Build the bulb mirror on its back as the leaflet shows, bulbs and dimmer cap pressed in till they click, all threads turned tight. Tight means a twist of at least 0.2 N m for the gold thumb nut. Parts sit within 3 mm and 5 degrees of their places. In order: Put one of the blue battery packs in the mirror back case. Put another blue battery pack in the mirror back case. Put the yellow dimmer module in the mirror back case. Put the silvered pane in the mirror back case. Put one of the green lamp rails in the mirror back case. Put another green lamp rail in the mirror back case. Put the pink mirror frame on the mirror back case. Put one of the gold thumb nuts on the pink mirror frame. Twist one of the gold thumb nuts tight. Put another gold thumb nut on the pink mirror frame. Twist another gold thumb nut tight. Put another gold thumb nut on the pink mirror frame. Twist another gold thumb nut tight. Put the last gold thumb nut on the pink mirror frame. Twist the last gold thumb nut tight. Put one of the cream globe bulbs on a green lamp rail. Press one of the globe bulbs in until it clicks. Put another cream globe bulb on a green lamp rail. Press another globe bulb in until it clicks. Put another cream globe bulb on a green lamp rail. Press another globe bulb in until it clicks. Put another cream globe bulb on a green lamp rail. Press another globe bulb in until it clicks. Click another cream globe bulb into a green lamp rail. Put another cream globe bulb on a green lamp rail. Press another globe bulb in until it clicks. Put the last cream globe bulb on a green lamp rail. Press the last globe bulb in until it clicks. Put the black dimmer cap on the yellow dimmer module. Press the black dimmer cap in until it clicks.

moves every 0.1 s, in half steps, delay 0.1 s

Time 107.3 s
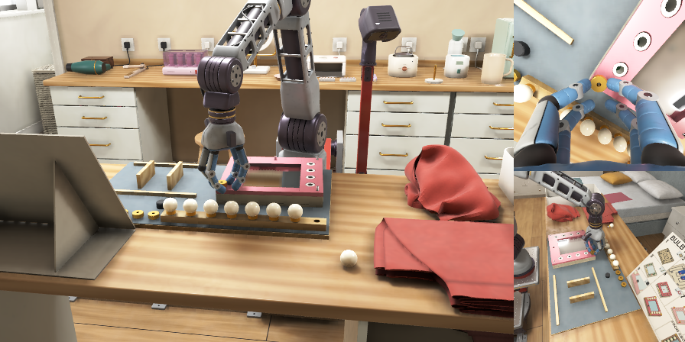C522 R478615510499600501595500530020t519482647i518518647m482515646r482486647e519515587

R481500499500616500500t500513494i500479490m500483492r500518491
R480500503500618500500i500480491r500513494
R481500506499618502500t500513495i500479491m500490496r500510496
R483498510499616502500
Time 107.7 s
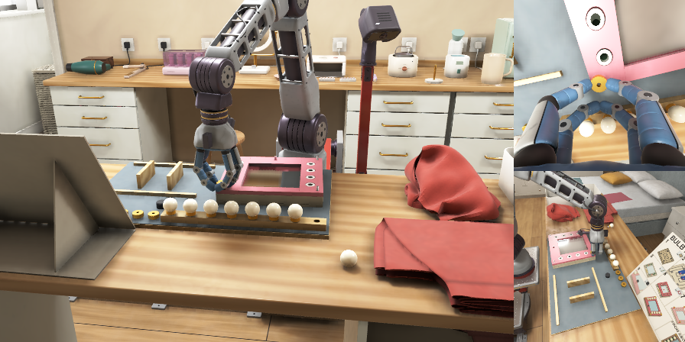C522 R475615510500600501590501456018t519483646i518517646m482506642r482495642e517516586

R485498514500616500500
R488500516500616500500
R493500520502618501500
R498498520502618501500
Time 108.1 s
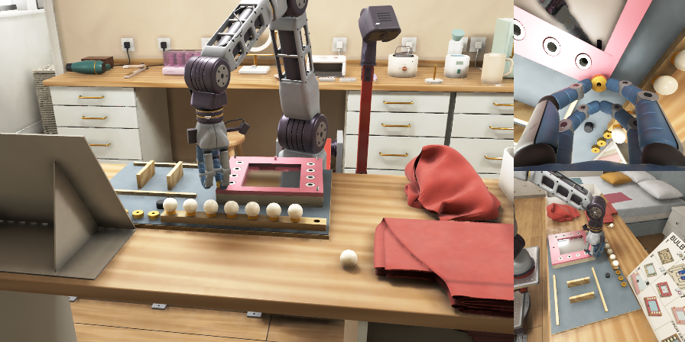C522 R472615514500600501514501401018t519483646i518517646m482506643r482495643e517515588

R500500520500616500500
R506500519499616502500
R509498519500616500500
R511500515500616500500
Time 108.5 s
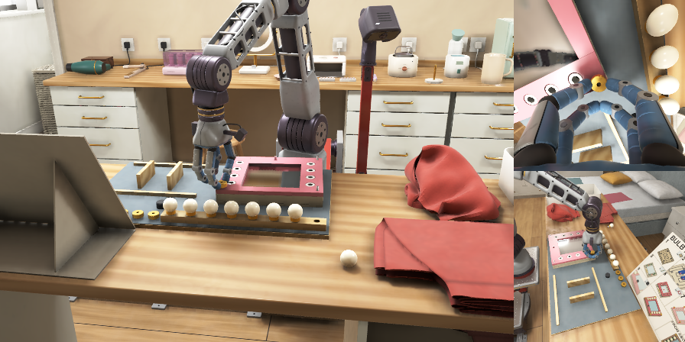C522 R473615517499600501442500419018t519483646i518517646m482506643r482495643e518514590

R516500512500618500500
R519498508502618501500
R518498506502616501500
R519500501500616500500
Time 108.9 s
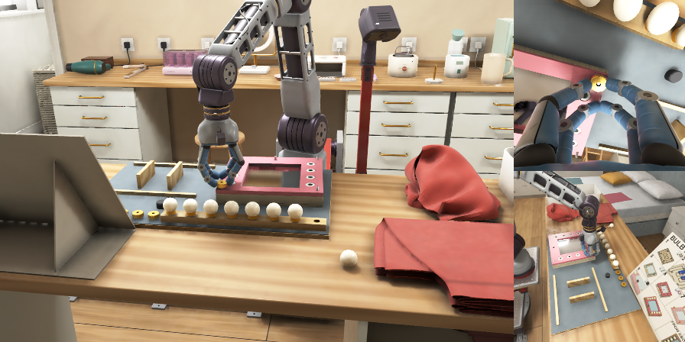C522 R476615519500600501400500503018t519482646i518516646m482506643r482495643e521513593

R520500497499618502500
R517500493499618502500
R515500489500618500500
R513500485500616500500
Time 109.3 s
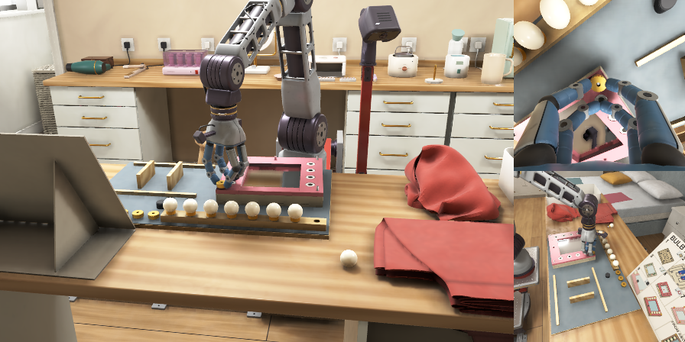C522 R480615517500600501438499578018t519482646i518516646m482506643r482495643e522513593

R508500481500616500500
R504500484500612500500
R502500484500598500500
R500500490500560500500
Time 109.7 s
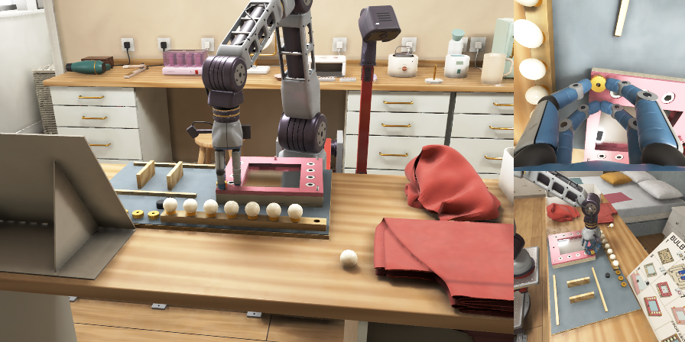C522 R481615514500600501505499600018t518482646i518516646m482506643r482495643e521514591

hold
hold
hold
R500500500500494500500t500507498i500490497m500495498r500505498
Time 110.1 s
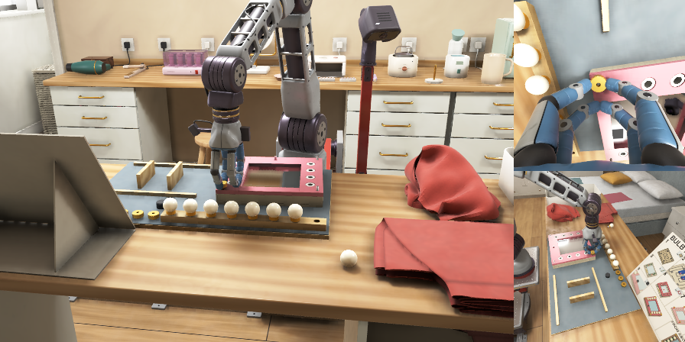C522 R481615513500600501522499597018t518482646i518516646m482506643r482495643e521514590

R500500503500482500500t500501500i500499500m500499500r500501500
R501500508500446500500t500499500i500501500m500501500r500499500
R498500516500406500500
R496500519500386500500t500499499i500500499m500501499r500499499
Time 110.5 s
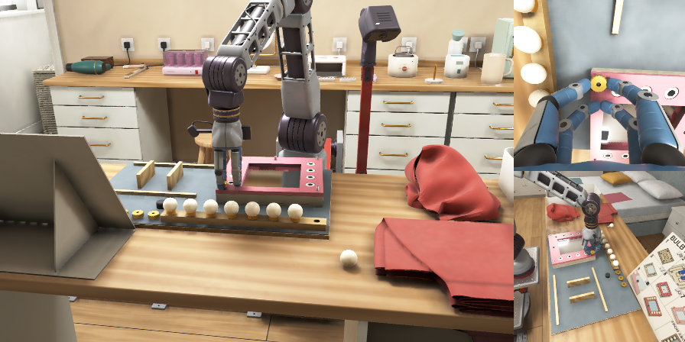C522 R481615515500600501494499600021t519481647i518518647m482508643r482493644e521514591

R492500519500382500500t500499500i500501500m500501500r500499500
R488500516500382500500t500497499i500503499m500503500r500497500
R485500511500382500500t500497500
R483500507500382500500i500502500m500503500r500497500
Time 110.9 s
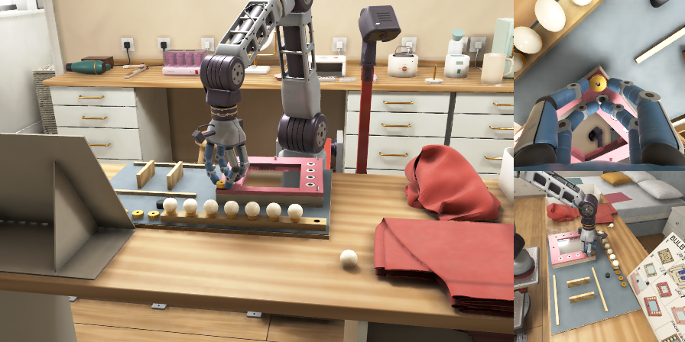C522 R479615518500600501420499560025t519478646i518520646m482509643r482492643e522513593

R482500504501384498500m500508502r500491502
R482500502501384498500t500501501i500501501m500509503r500490503
R481500496500382500500m500509503r500490503
R481500492500382500500m500506502
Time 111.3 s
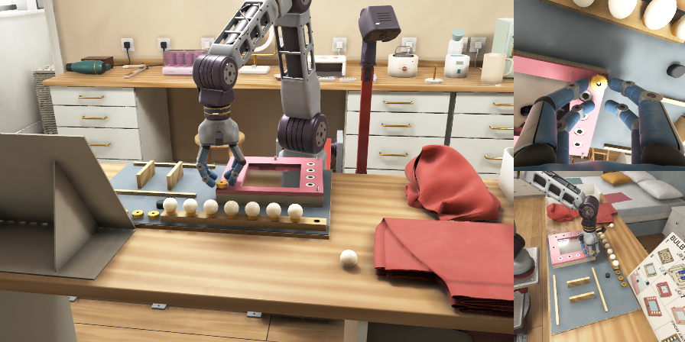C522 R475615519500600501403500477028t519477647i518522647m482517645r482483645e520513593

R484500488500382500500
R488500486500382500500
R492500484500382500500r500499500
R494500481500382500500m500501500r500499500
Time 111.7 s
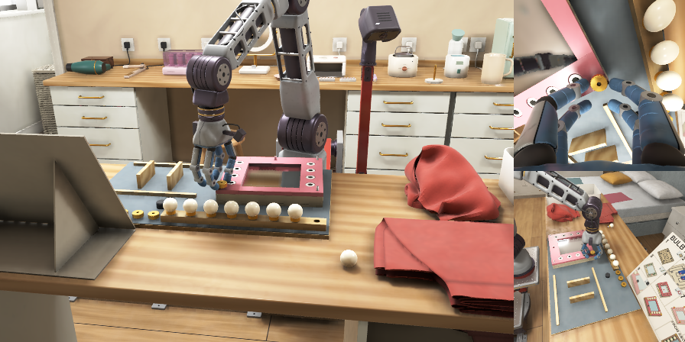C522 R472615516500600501455501411028t519478647i518522647m482521646r482479646e518514590

R498500482501384498500r500499500
R503500482501384498500
R506500482500382500500
R510500483500382500500
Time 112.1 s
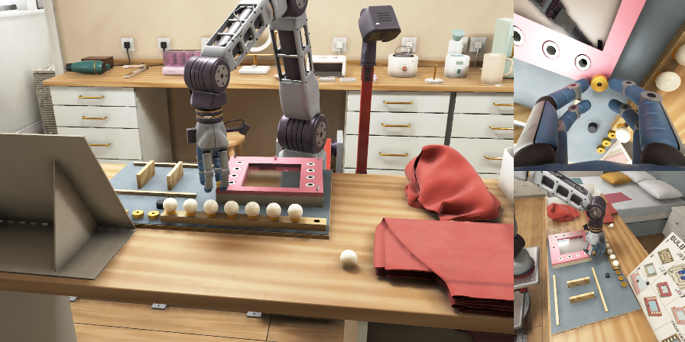C522 R472615512500600501540501408028t519478647i518522647m482522646r482478646e517515587

R515500486500382500500
R517500490500382500500
R516500494500384500500
R518500498501384498500
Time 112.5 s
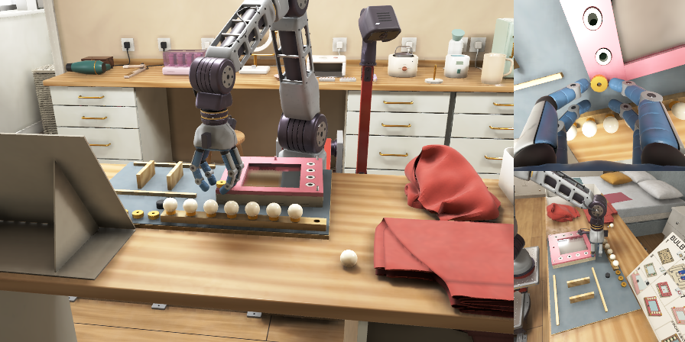C522 R476615510499600501598501482028t519478647i518522647m482522646r482478646e518515586

R520500502501384498500
R518500506501388498500
R514500508500402500500
R508500506498440499500
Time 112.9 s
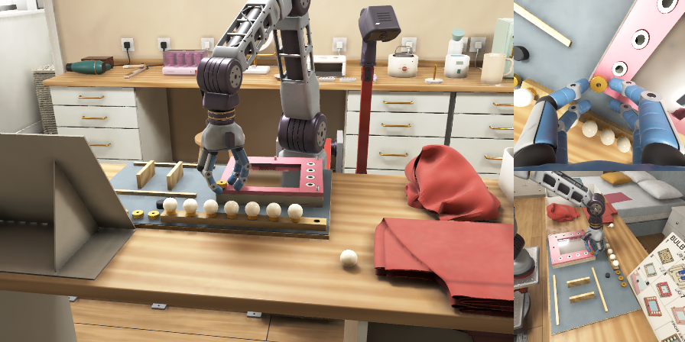C522 R479615510499600502585500552028t519478647i518522647m482522646r482478647e519515587

R503500502500478500500
hold
R500500500500500500500
hold
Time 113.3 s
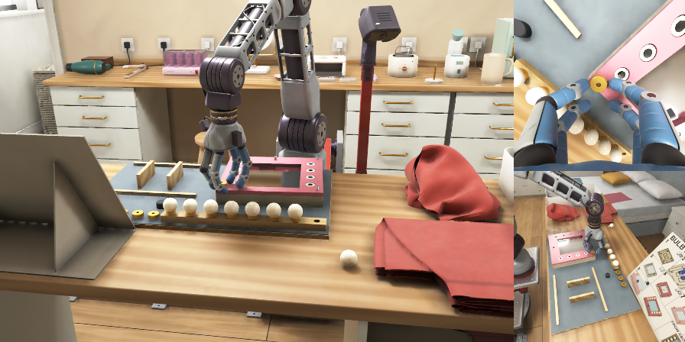C522 R480615511499600501575500567028t519478647i518522647m482522646r482478646e520515588

hold
R500500500500502500500t500503500i500498500m500499500r500502500
R498500499500504500500t500506500i500494500m500495500r500505500
R500500497500508500500
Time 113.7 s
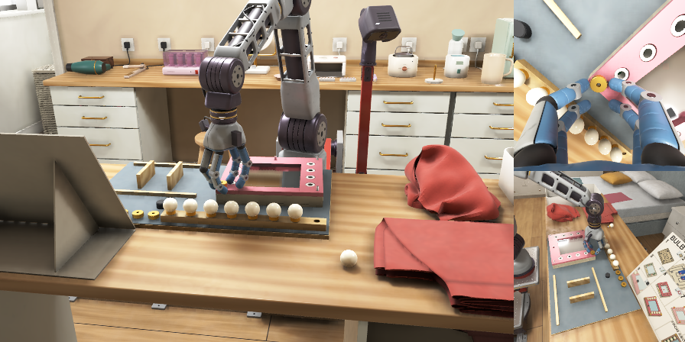C522 R480615511499600501575500566024t519481647i518520647m482521646r482480647e520515588

R497500498500520500500t500505500i500494500m500495500r500505500
R494500495500556500500t500502499i500498499m500498500r500501500
R487500493500594500500t500507497i500491496m500494497r500507497
R482502494500614500500t500512495i500484494m500487495r500513495
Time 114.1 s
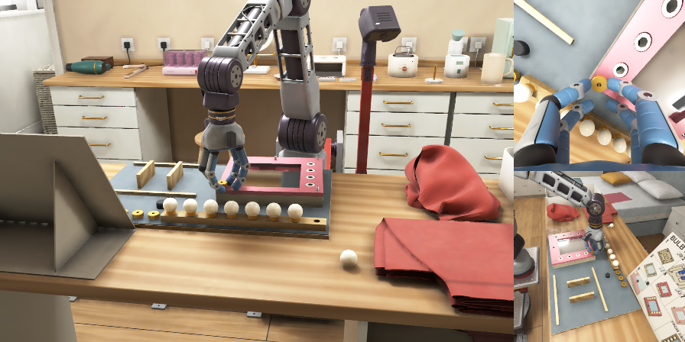C522 R478615510499600501591500541020t519482647i518518647m482517646r482484646e519515587

R480500498500618500500t500516493i500480491m500483492r500517492
R480500503500618500500i500480492m500487495
R483500507499616502500t500515494i500479491m500492497r500508497
R483498510499616502500
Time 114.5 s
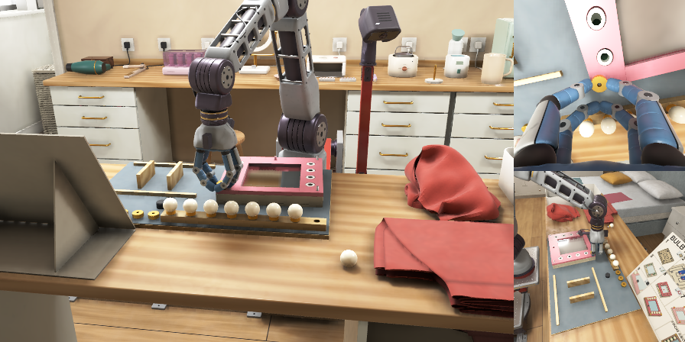C522 R474616510500600501590500457018t518484646i518517646m482506642r482494642e517516585

R485498514500618500500
R490500517500618500500
R494500518502616501500
R497498518502616501500t500514495i500480492m500494497r500506497
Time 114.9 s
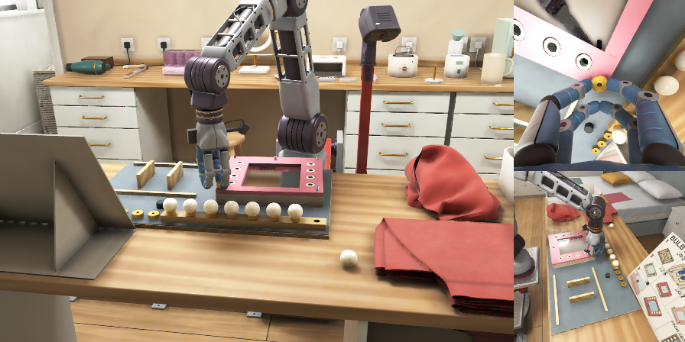C522 R472615513500600501525501403018t519484646i518517646m482506642r482494643e517515587

R502498518500618500500
R504500518499618502500t500513495i500481493m500495498r500505498
R510500517499618502500i500482493m500496498r500504498
R512500514500616500500t500512496i500483494m500497499r500503499
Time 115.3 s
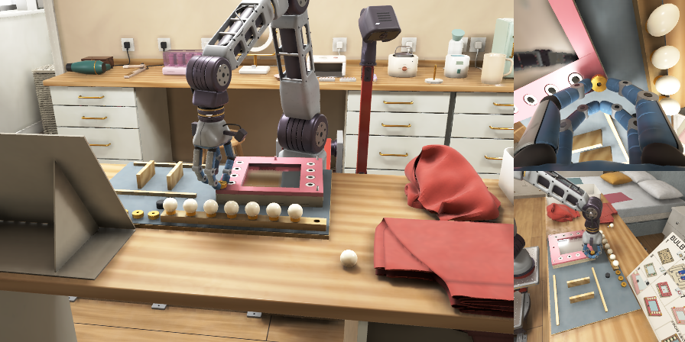C522 R473615517499600501433500425018t519483647i518517647m482506643r482494643e519514591

R515500511500616500500i500484494m500498499
R517500507500618500500t500511496i500485495r500502499
R519500504500618500500t500511496i500486495m500499499
R519500501502618501500t500510496i500487496m500499500r500501500
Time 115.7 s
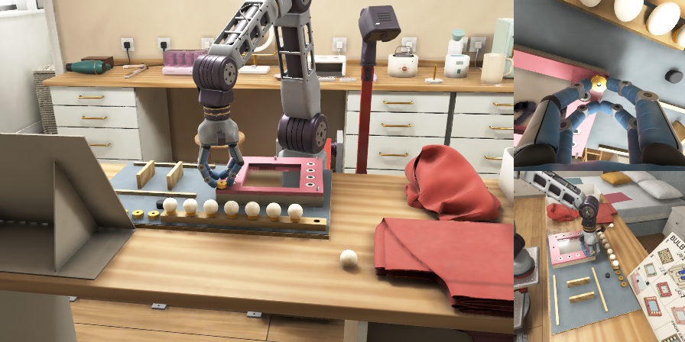C522 R477615519500600501400500503018t519483647i518517647m482507643r482494643e521513593

R518500496502616501500m500499500r500500499
R516500492500616500500i500488496m500499500r500499500
R514500488499618502500
R512502487499618502500
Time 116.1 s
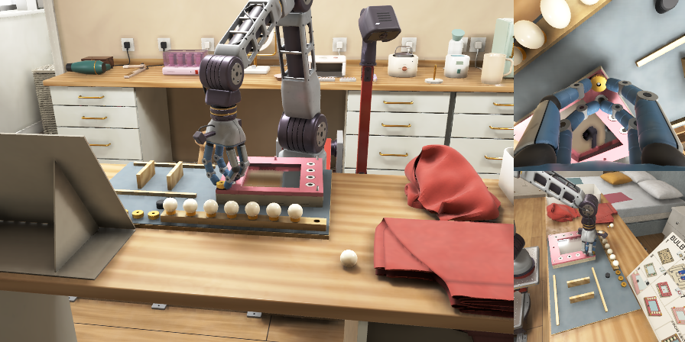C522 R480615517500600501437499578018t519482647i518517647m482507643r482493643e522513593

R509500484500616500500i500487495r500502499
R504500484500612500500t500511496m500498499
R502500484500598500500r500503499
R500500490500560500500t500512496
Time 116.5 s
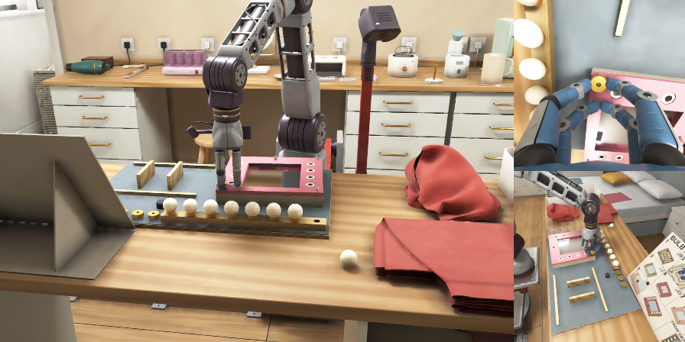C522 R481615514499600501505499600018t519482647i518517647m482507643r482493643e521514591

R500500497500522500500i500486495
hold
Ri500487495
Rt500508497i500490497m500499500r500501500
R500500500500496500500t500503499i500497499
